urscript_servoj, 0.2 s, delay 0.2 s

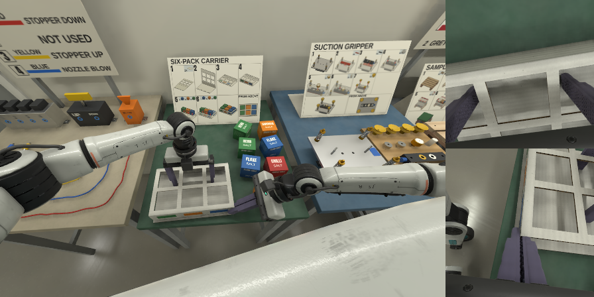R joints 36 66 -80 125 -113 31 -28, 302 -95 26, 13 67 -73, 98 -17 1, 2. L joints 71 9 -94 73 -99 82 -125, 441 13 16, -13 2 -99, -18 -98 0, 128. Torso joints 395. Base. Head -15 52. Camera 142 -20 577, 60 -16 -79, -26 -97 0
servoj([0.6285, 1.1469, -1.4034, 2.1882, -1.9665, 0.5365, -0.4929]) # right
rq_move(251) # right
servoj([1.2444, 0.1522, -1.6440, 1.2763, -1.7347, 1.4397, -2.1758]) # left
rq_move(0) # left
set_torso([0.395])
set_base([0.000, 0.000, 0.0000])
set_head([-0.2623, 0.9068])

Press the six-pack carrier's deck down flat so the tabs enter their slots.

servoj([0.6293, 1.1279, -1.4002, 2.1746, -2.0007, 0.5698, -0.4610]) # right
rq_move(254) # right
servoj([1.2373, 0.1514, -1.6463, 1.2632, -1.7322, 1.4361, -2.1876]) # left
set_base([0.000, 0.000, -0.0002])
